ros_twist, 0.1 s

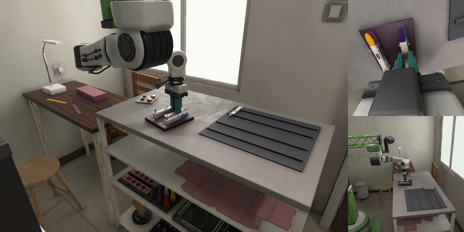R 632 134 914, 0 0 -100, -19 -98 0, 15. Base. Camera -81 -412 1321, 71 56 -44, 61 -79 -1

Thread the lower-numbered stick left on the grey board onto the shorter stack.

twist: {linear: {x: 0.000, y: 0.000, z: -0.027}, angular: {x: 0.00, y: 0.00, z: 0.00}}
gripper: {position: 0.010}
cmd_vel: {linear: {x: 0.000, y: 0.000}, angular: {z: 0.00}}
